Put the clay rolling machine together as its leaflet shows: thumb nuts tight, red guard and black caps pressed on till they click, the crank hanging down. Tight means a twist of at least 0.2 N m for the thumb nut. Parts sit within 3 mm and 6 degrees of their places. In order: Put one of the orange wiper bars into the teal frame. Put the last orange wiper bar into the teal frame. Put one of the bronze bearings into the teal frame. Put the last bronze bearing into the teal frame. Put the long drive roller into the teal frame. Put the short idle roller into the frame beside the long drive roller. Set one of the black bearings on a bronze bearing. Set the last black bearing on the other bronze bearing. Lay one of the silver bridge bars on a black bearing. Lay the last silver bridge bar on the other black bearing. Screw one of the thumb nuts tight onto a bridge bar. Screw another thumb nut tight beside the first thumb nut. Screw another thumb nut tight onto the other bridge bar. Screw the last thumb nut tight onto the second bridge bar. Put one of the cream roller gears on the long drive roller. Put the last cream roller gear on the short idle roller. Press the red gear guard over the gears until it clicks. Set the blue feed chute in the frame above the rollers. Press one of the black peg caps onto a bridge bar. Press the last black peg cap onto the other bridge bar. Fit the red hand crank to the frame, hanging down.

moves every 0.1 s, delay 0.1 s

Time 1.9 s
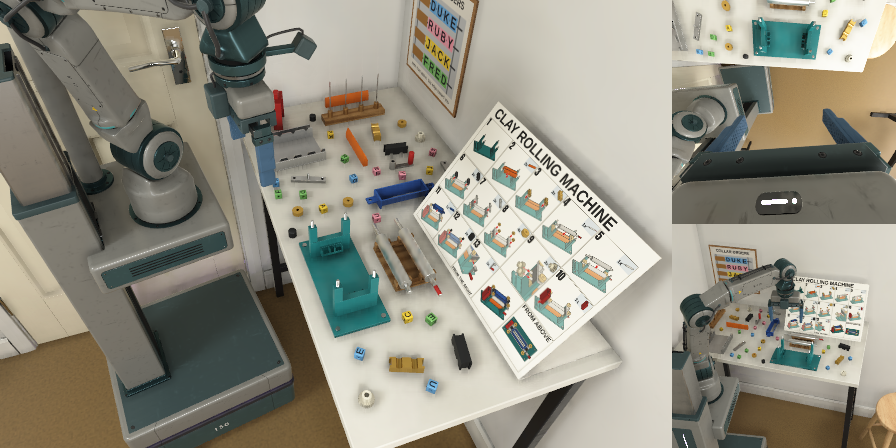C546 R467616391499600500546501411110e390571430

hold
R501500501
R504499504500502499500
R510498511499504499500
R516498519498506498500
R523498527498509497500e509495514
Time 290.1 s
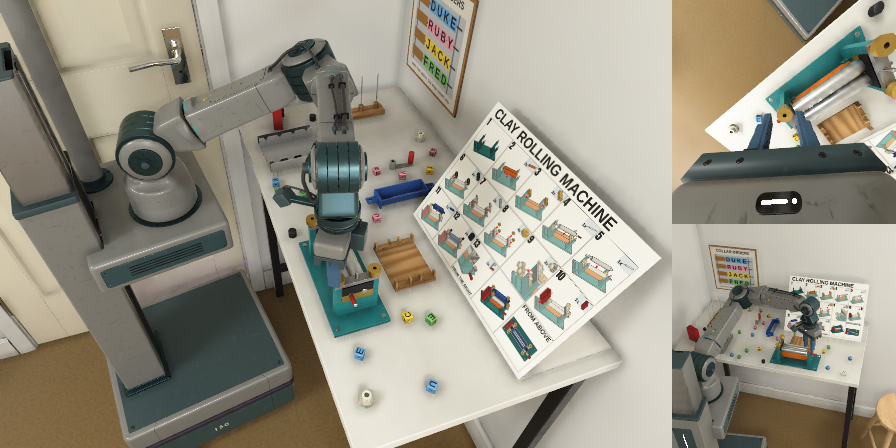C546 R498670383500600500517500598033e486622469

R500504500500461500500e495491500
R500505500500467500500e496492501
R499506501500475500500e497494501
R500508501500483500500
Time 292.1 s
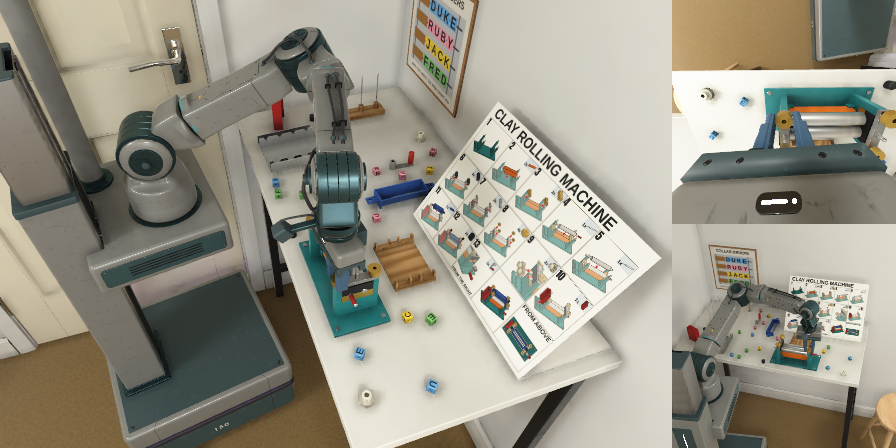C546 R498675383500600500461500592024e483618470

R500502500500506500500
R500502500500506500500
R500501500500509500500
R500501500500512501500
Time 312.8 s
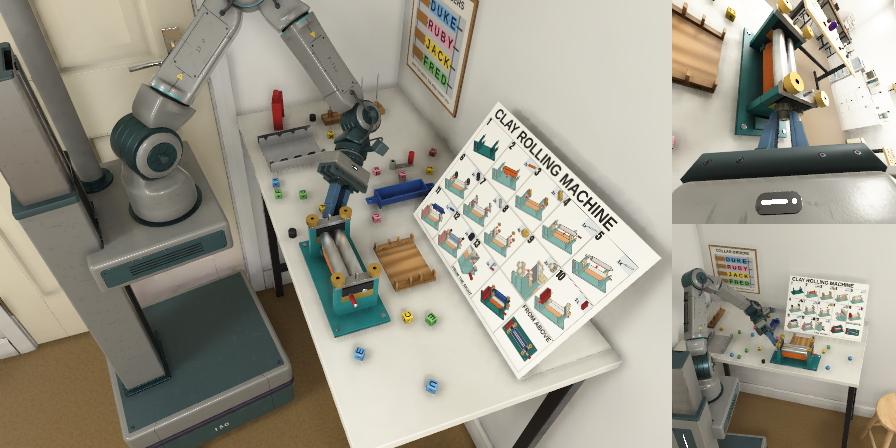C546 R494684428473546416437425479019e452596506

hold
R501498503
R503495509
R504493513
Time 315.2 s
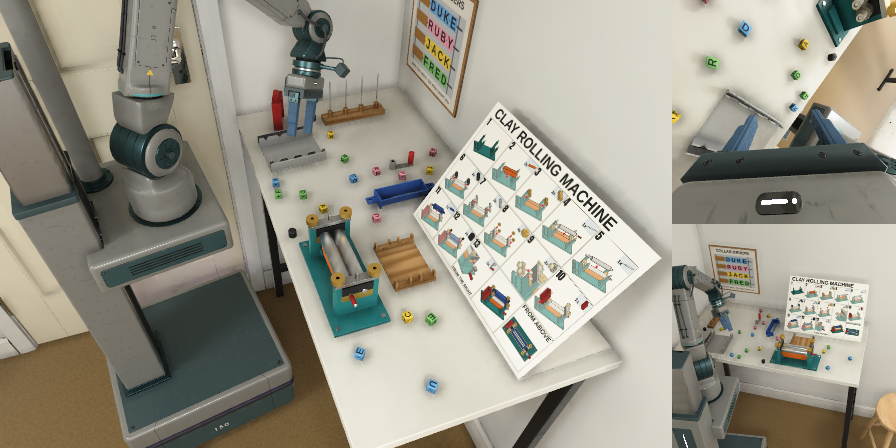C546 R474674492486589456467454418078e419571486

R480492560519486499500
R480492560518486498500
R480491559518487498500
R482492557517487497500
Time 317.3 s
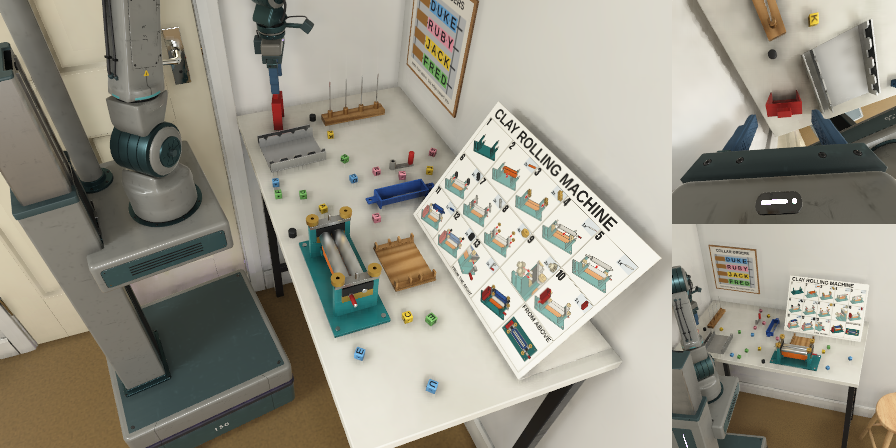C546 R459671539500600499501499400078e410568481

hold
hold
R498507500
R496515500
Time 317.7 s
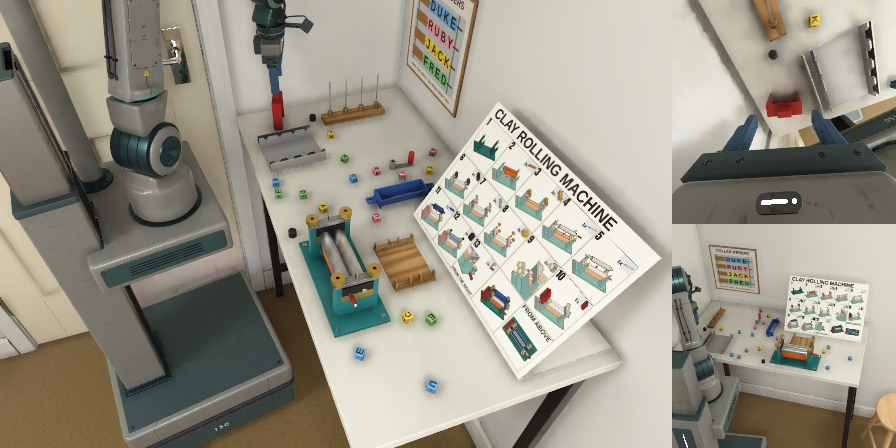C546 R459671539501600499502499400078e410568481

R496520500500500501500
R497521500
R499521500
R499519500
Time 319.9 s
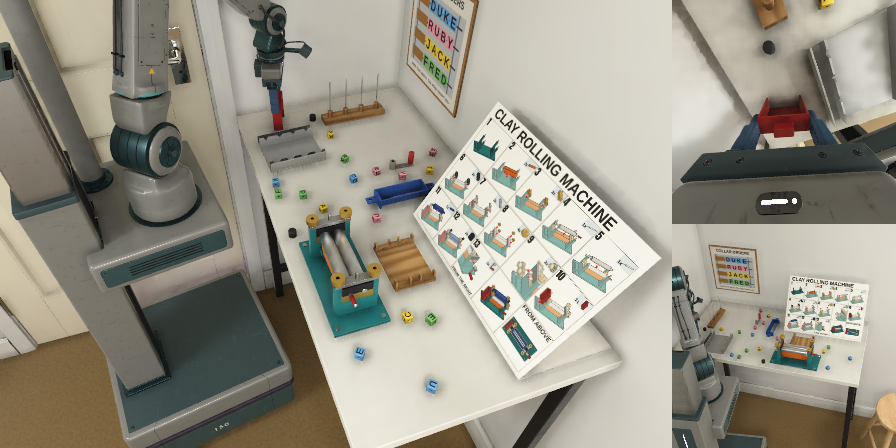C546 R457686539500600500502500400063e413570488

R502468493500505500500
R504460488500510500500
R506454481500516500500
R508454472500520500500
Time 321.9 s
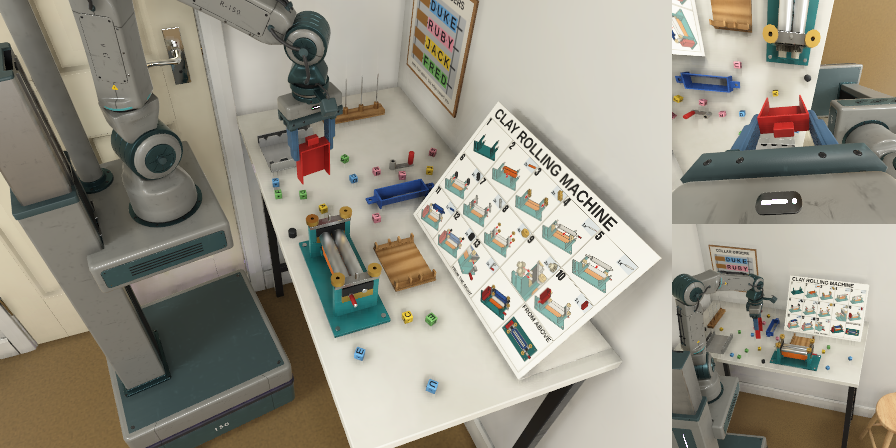C546 R486656444499600500411499453063e404565455

R513508460499511500500
R508515474500507499500
R504517488500504499500
R501515497
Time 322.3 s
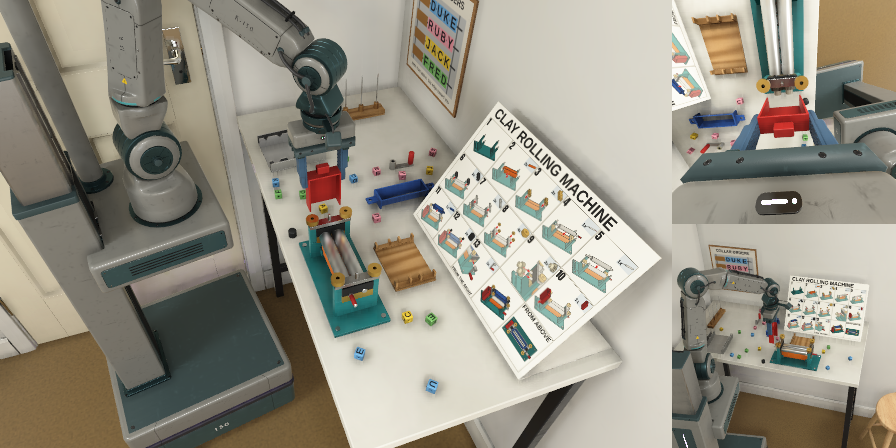C546 R490660429499600501405500467063e416567462

R501509501
R500503500
hold
hold
R500508500e507502506
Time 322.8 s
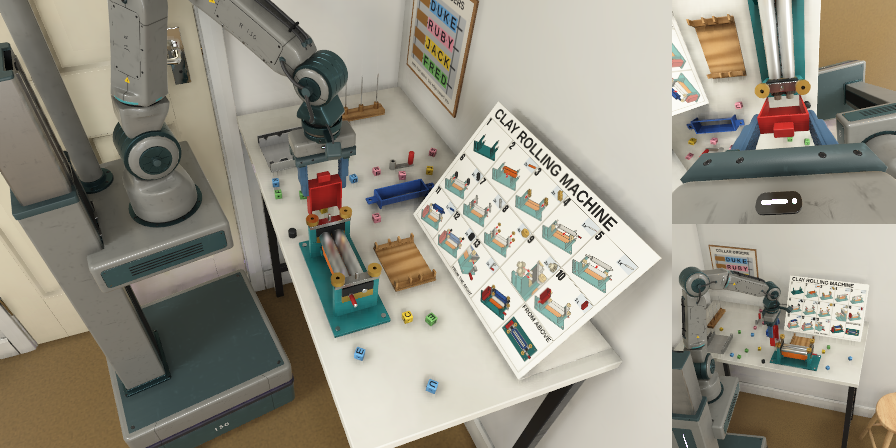C546 R491663429500600500405500468063e419567464

R500517500
R501523500
R500524499
R500524500
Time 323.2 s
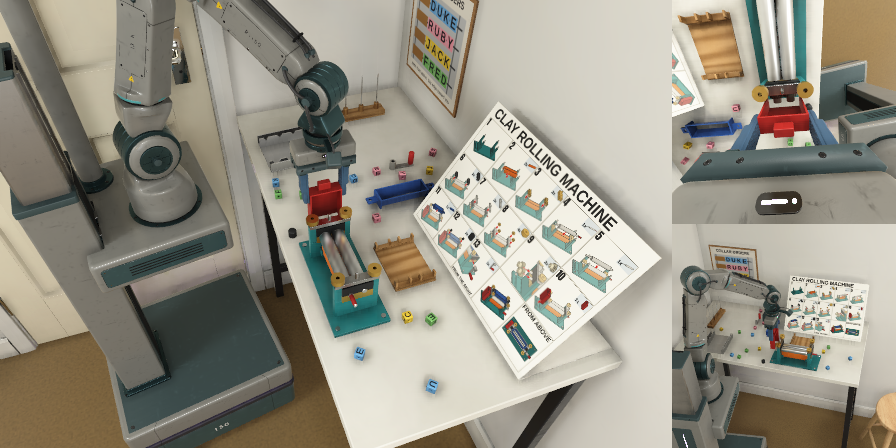C546 R491669429499600500405500468063e424569466

R500523500
R501519498
R501514497
R500507498
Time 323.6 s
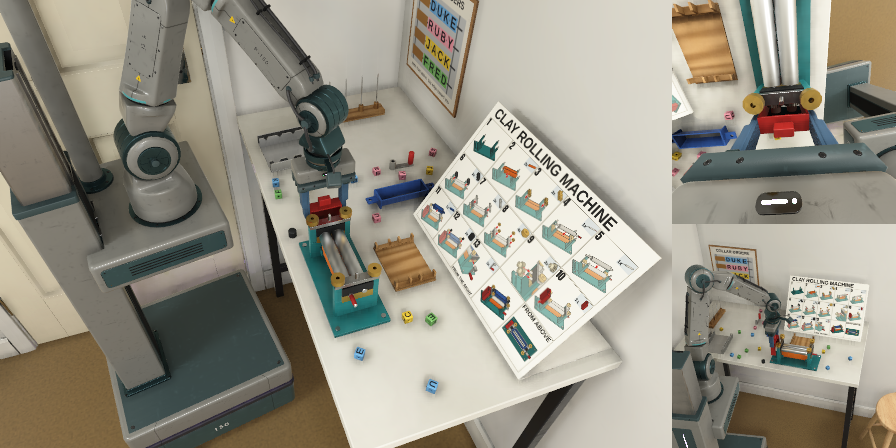C546 R491679428499600500405500468063e430571469

hold
hold
hold
hold
R501502500499499500500
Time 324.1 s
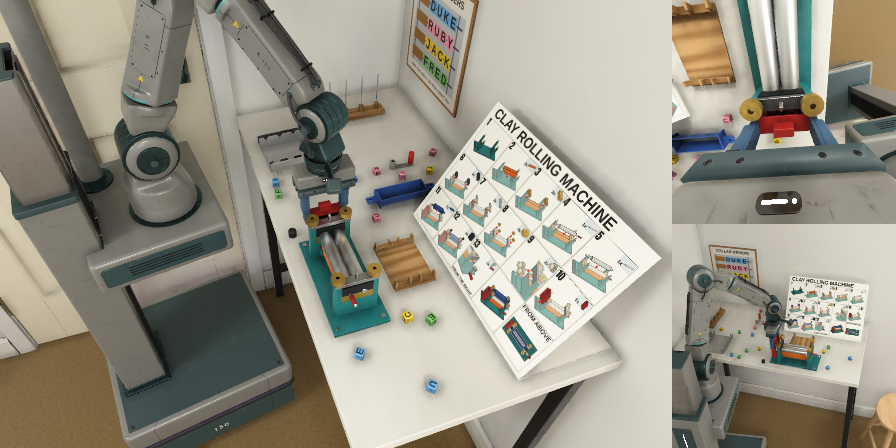C546 R491681428500600500405500468063e432571469

R501504500
R500505500
R500504500
R500504500
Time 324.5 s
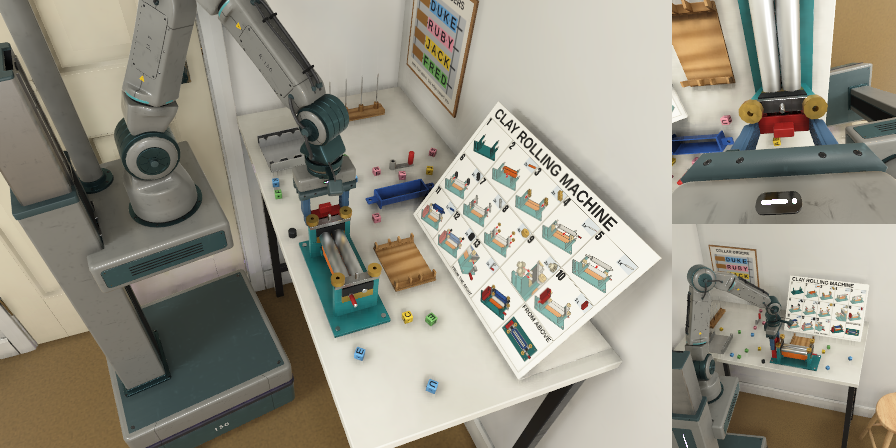C546 R491682428500600500406499467063e433572469

R500505500
R500505500
R500505500
R500505500
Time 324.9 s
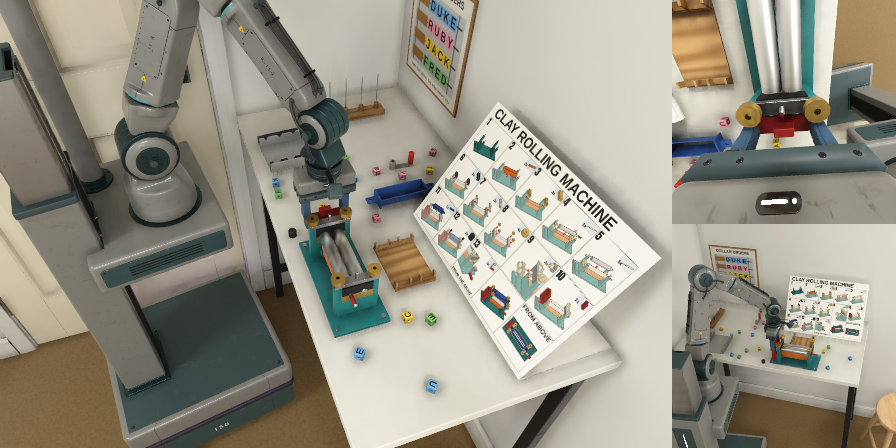C546 R491684428499600500406499467063e435573470

R500506500
hold
hold
R501504500
R501503500
hold
hold
R501500500500500500500
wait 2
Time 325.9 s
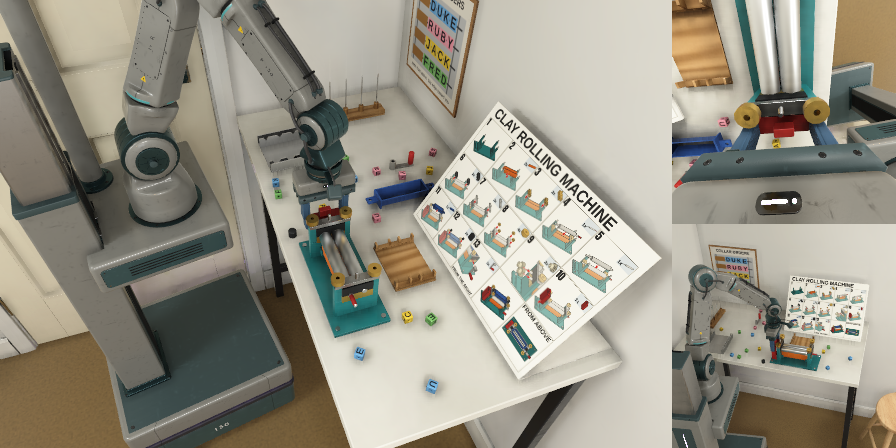C546 R491684428500600500406500467063e435573469

hold
R500500500
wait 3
R500500500500500500514
R500500500500500500509
hold
hold
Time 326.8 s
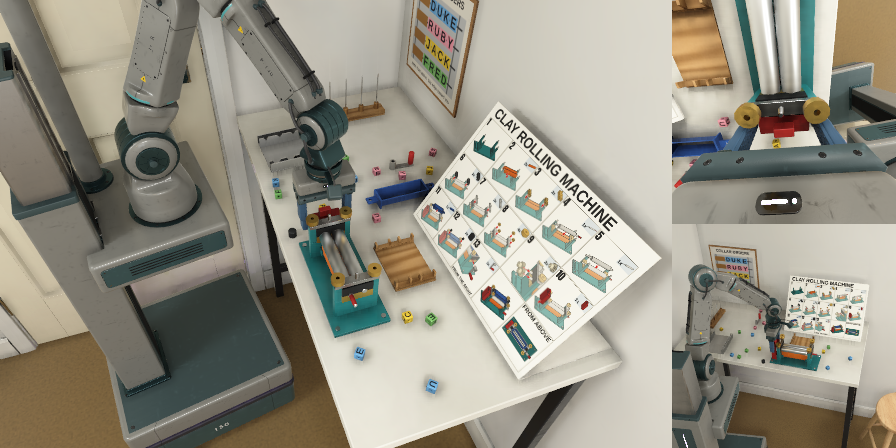C546 R491684428500600500406500467072e434572469

R500498500
R500492500
R500484500
R500478500
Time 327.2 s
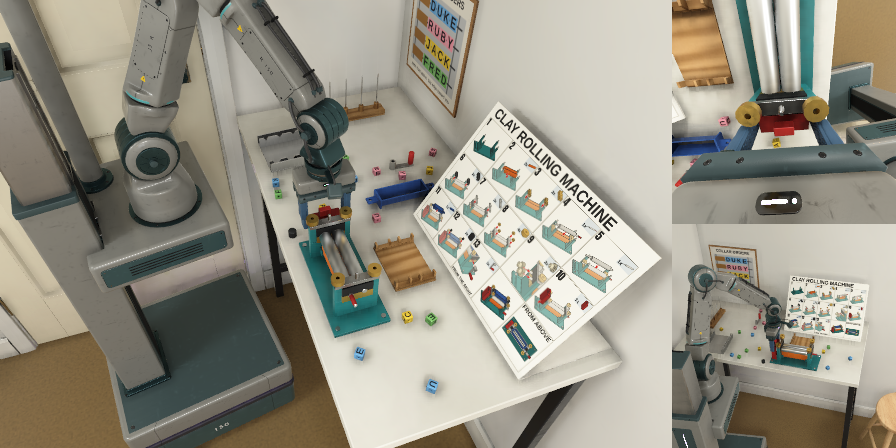C546 R491683428500600500406500467072e433572469

R500477500
R500483500
R500489500
hold
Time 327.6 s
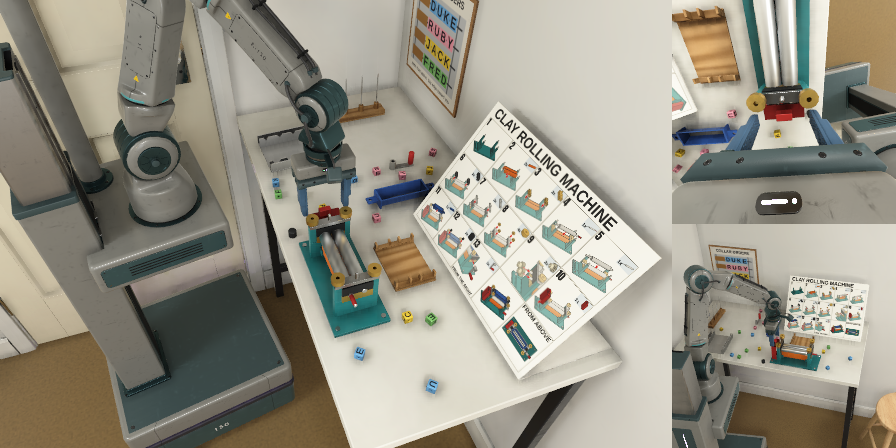C546 R491674428500600500406500467072e427570467

R500498500
hold
hold
R505492505500491500484
R513485511500481500500
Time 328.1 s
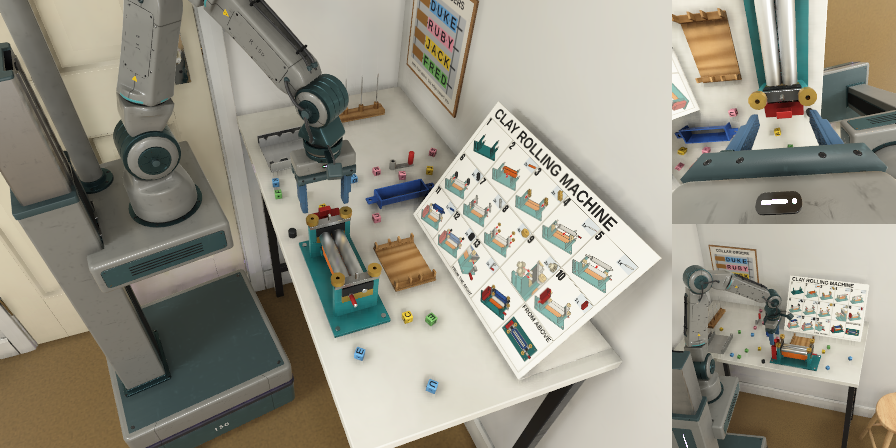C546 R491673428500600500406500467072e426569467

R527487522500472500500
R540493533500467500500
R547498538499463500500
R547500539499462500500
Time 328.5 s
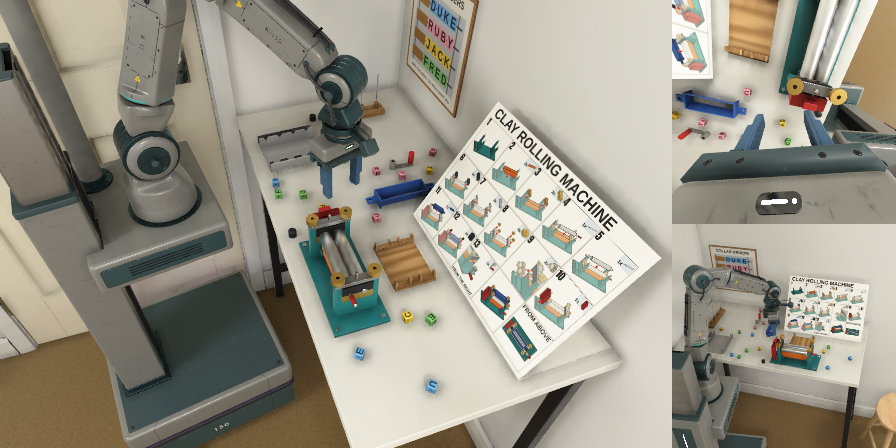C546 R502668437500600500425500434056e430571469

R547502539500462500500
R547505539501462500500
R542515535501461500500
R535527529500459500500
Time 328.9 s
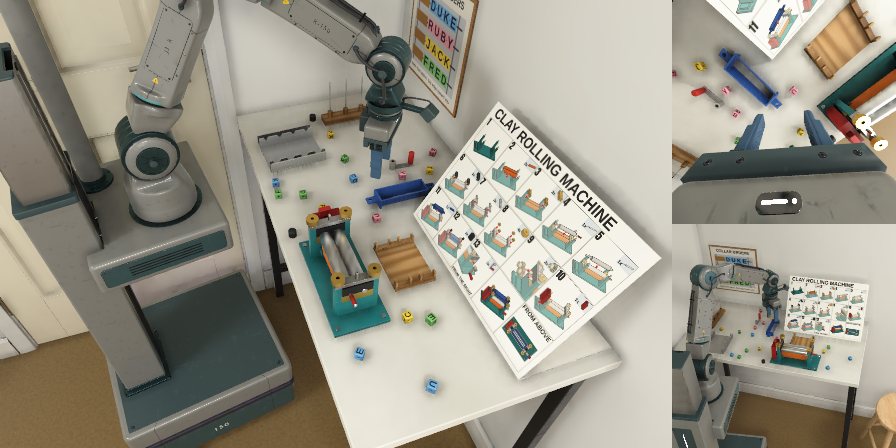C546 R522669454499600499472499404056e443577475

R525538521500462499500
R516542513500468499500
R508534506500481499500e516513503
R503522502e509508504
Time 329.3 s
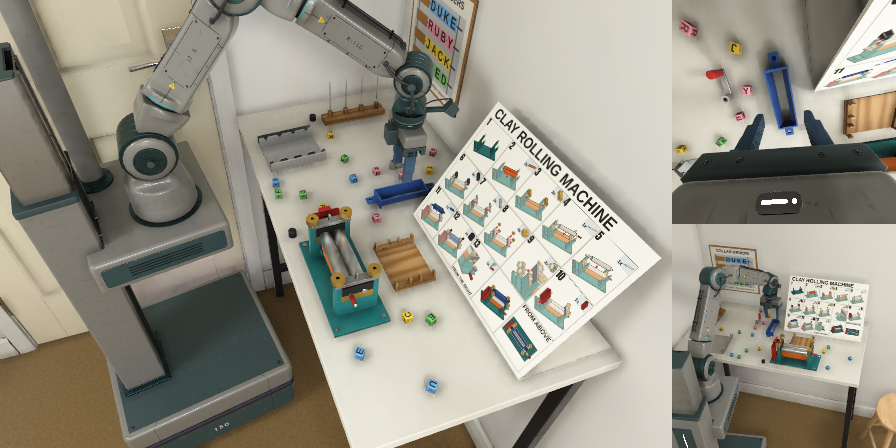C546 R534683463499600499527499404056e456586477

R500510501500499500500
hold
R500500499
hold
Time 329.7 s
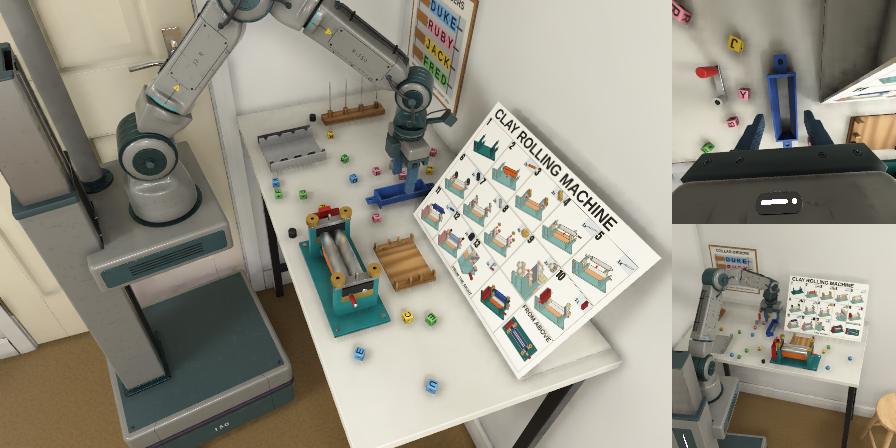C546 R534689464499600499533499406056e459588478

hold
hold
R500509500
R499519500
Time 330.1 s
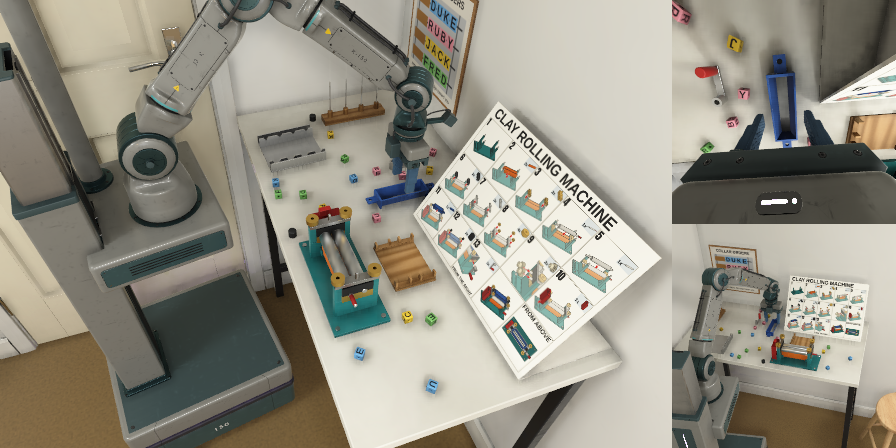C546 R534689464499600499533499406056e459588478

R500521500
R500516500
R500509500501500499500
R499504500
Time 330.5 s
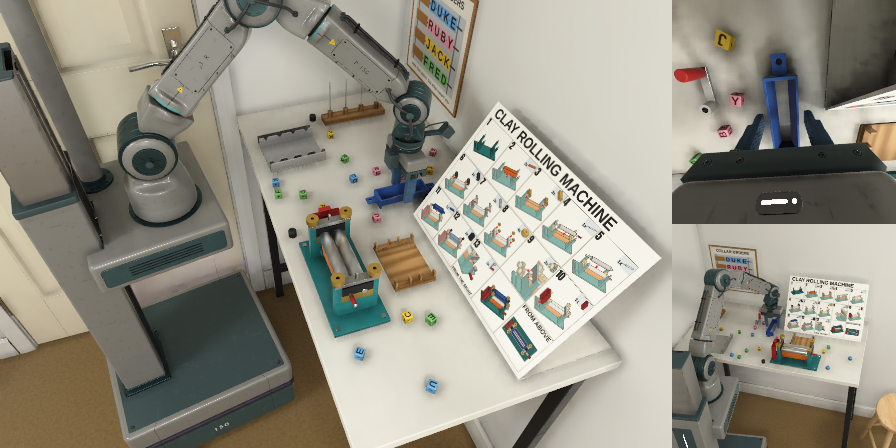C546 R534697464499600499533500406056e462591478

hold
hold
R501500500500500500460
R500500500500500500460
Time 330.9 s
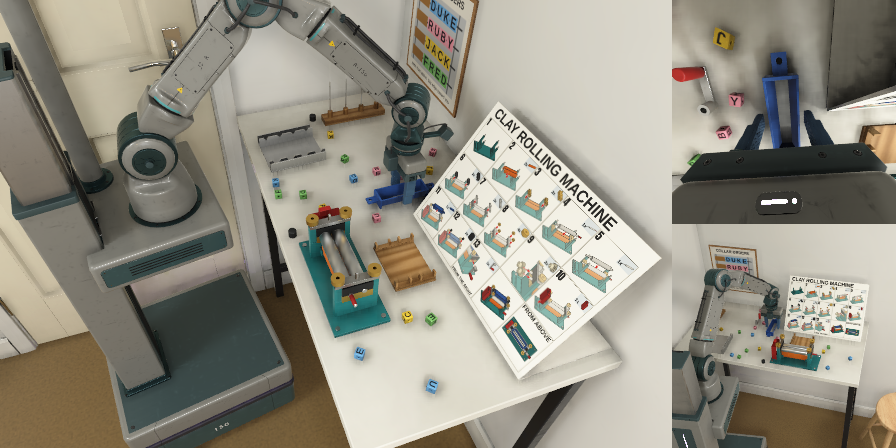C546 R534698464500600500533500406056e462591478

R500500500500500500460
R500500500500500500490
R500500500500500500490
R500500500500500500490
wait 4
R500490500
R500479499500501500500
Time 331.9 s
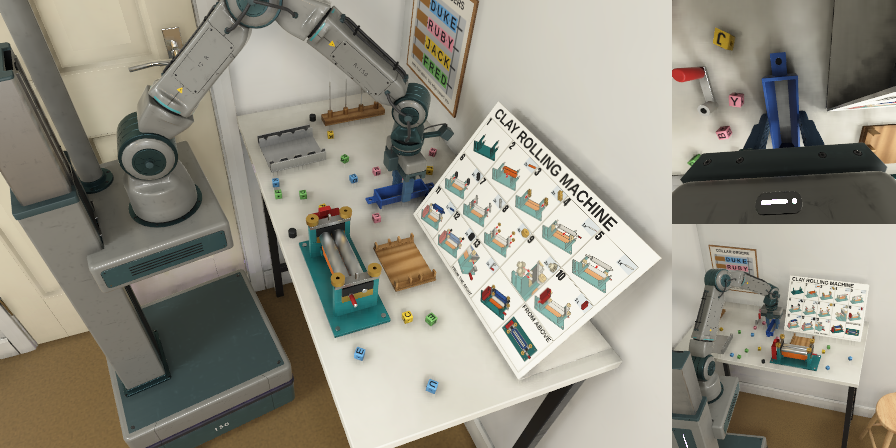C546 R534698464500600500533500406041e462591478

R498465496500506500500
R496456493500512500500
R494447490500516500500
R493442489500517500500
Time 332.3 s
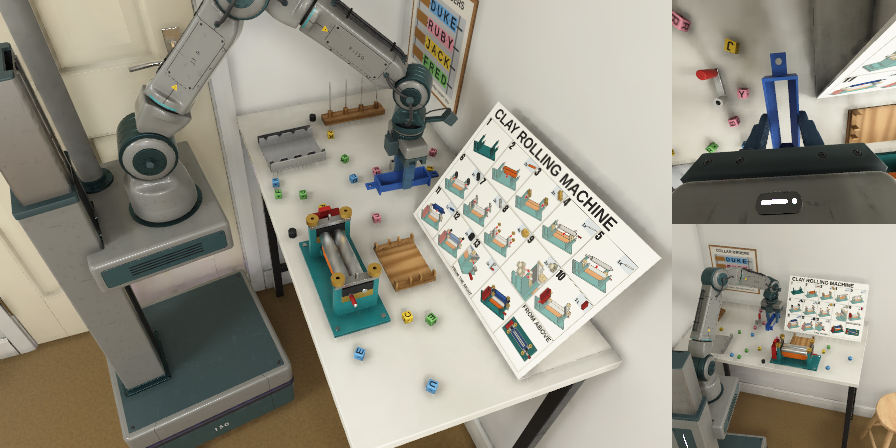C546 R534684462500600500524500403041e456586477

R493439489500518501500
R494439489500519501500
R494439489500519500500
R493440488500518500500
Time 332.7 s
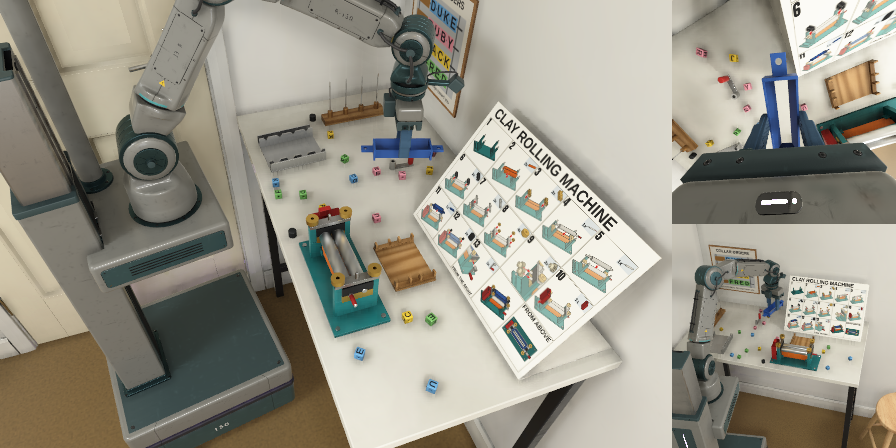C546 R531659458500600500497500400041e447579474

R490442483500520500500e489494496
R487448476500522501500
R480460465500522501500
R474474454500522500500
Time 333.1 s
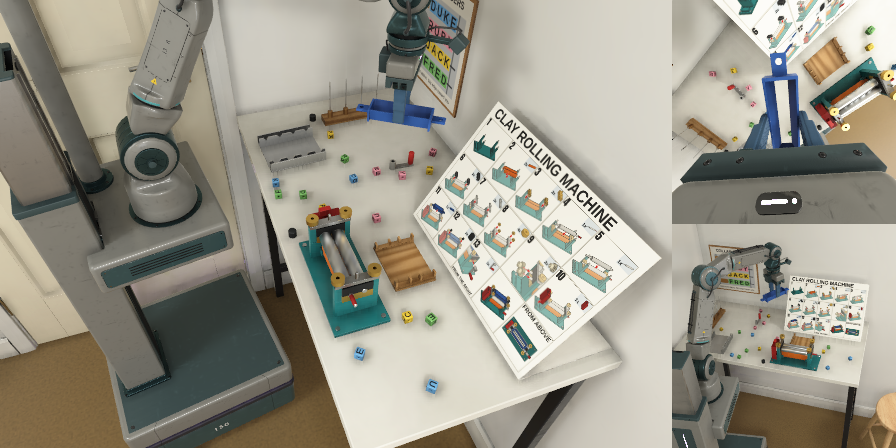C546 R527634450500600500468500405041e441576472

R470487448500520500500
R469497447500519500500
R471509448500520501500
R473521452500522501500
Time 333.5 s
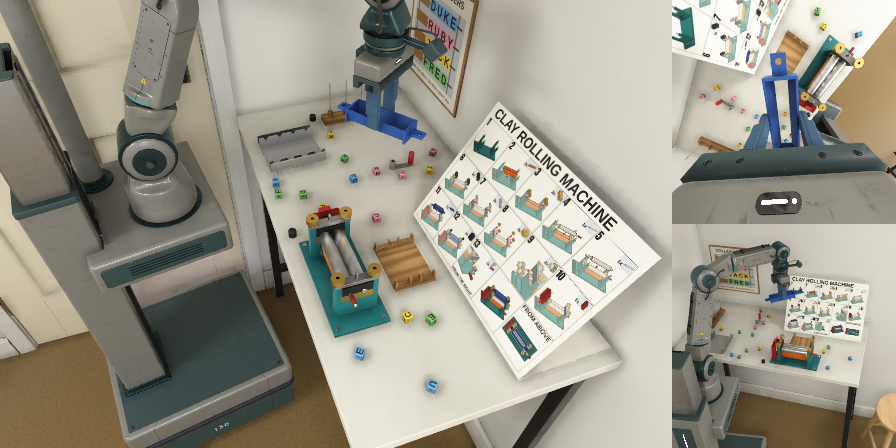C546 R514627429500600500440500420041e434572465

R477536460499522500500
R481547468499520500500
R486554475500519500500
R489556480500518500500
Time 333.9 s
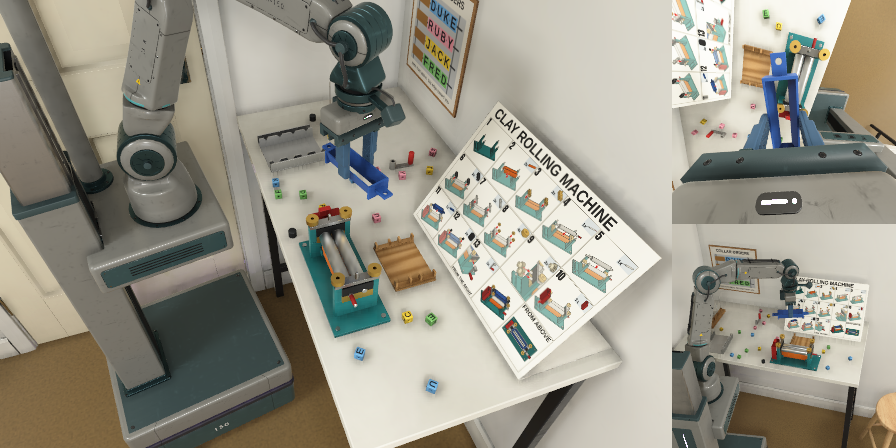C546 R504641412500600500418499442041e433572462

R491554484499516500500e519508502
R492548486499515500500e521509502
R495535491499509500500e516507501
R497522496500503500500
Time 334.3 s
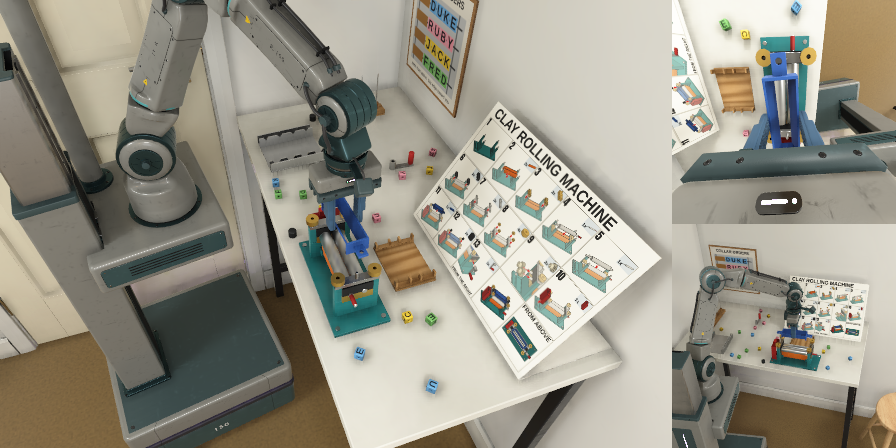C546 R500664404499600500406499465041e441575462

R499509500
R500503500
hold
hold
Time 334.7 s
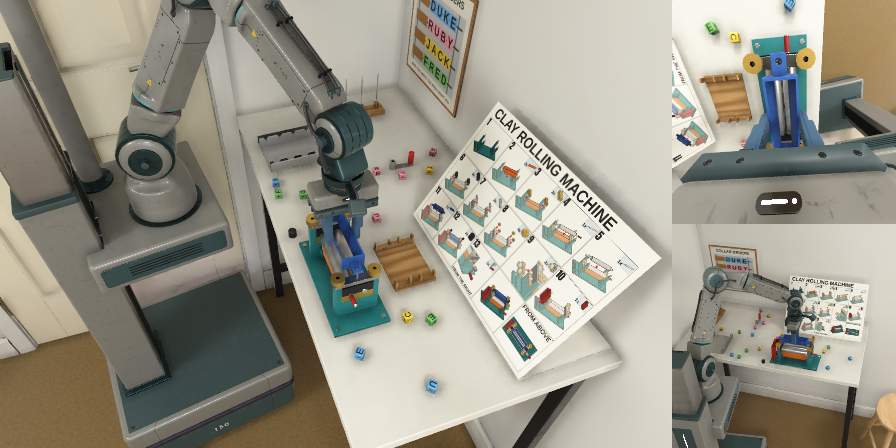C546 R499670403499600500406499467041e444576462

hold
R500502501
R500504501
R500505501
R500504500
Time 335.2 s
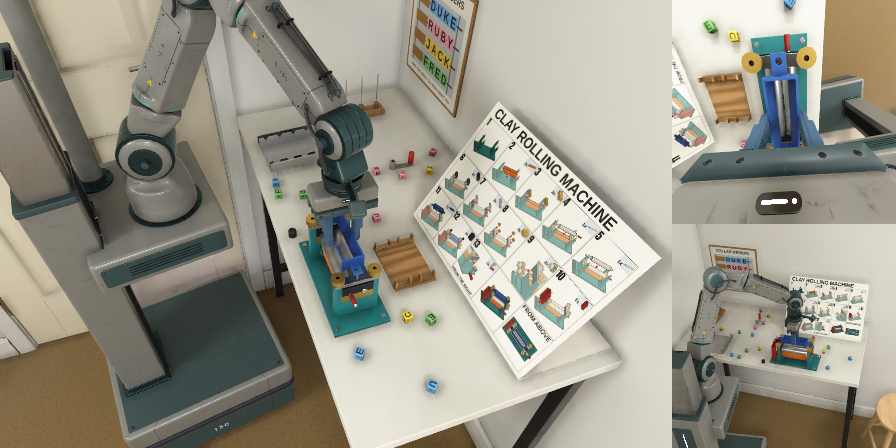C546 R499671403499600500406499467041e444577462

R500504500
R500504500
R500505500
R500505500
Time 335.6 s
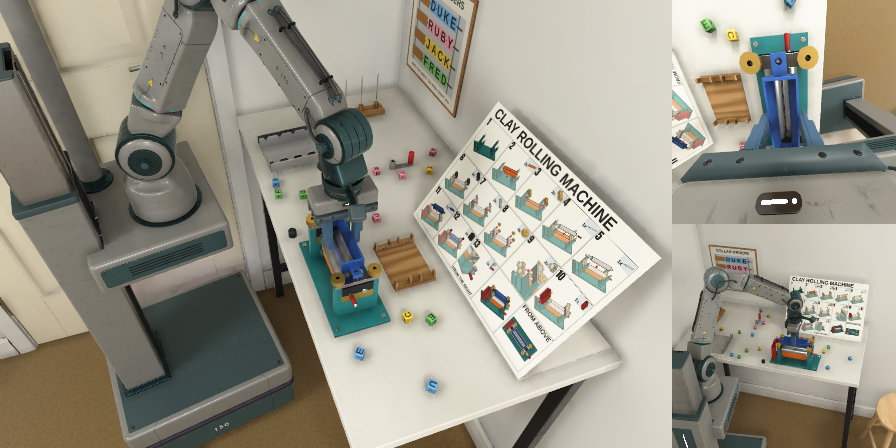C546 R499673403499600500406499467041e445577462

R500504500
R500504500
R500505500
R500505500
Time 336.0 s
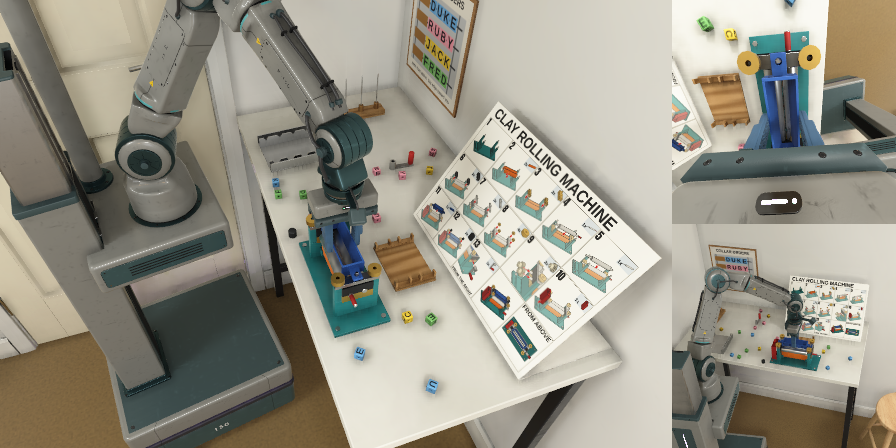C546 R499675403499600500406499467041e446578462

hold
hold
R500501500500500500514
R500501500500500500509
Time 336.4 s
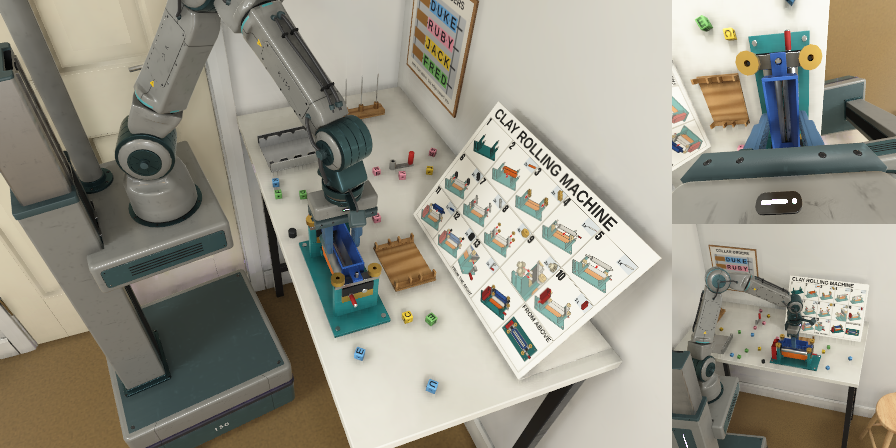C546 R499676403499600500406499467041e447578462

hold
hold
R500499500
R500492500
R500486500
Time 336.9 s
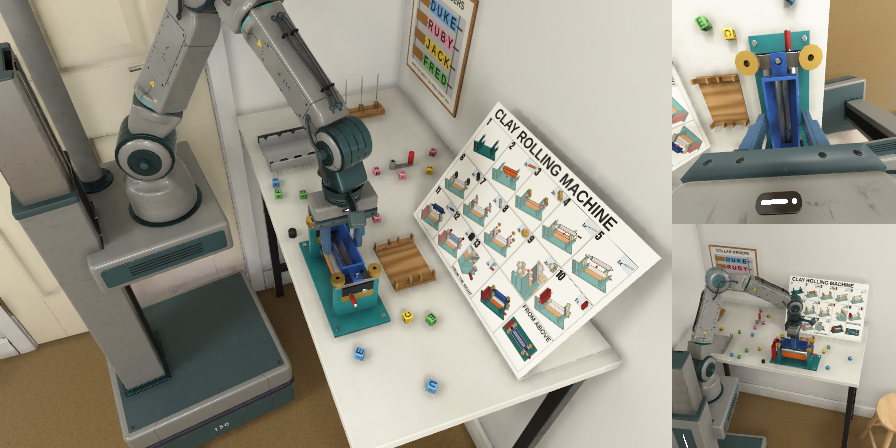C546 R499676403499600500406499467050e447578461

R500486500
R500490501
R500494501
R500498500
